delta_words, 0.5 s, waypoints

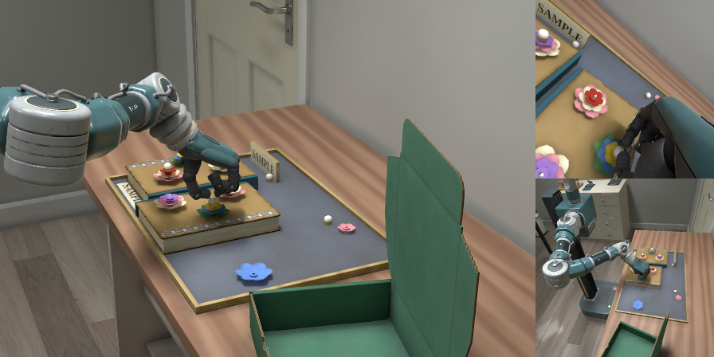R -95 640 1371, 0 100 0, 91 0 41, 0, tips 17 35 107, 19 56 108, 6 43 74, -10 40 66, -21 39 60. Base. Camera 1530, 0 40 92, 100 1 0

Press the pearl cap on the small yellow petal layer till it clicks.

R left 1 down 14 tipaway 0t500503498i501494498m500500500r500500500l500500499
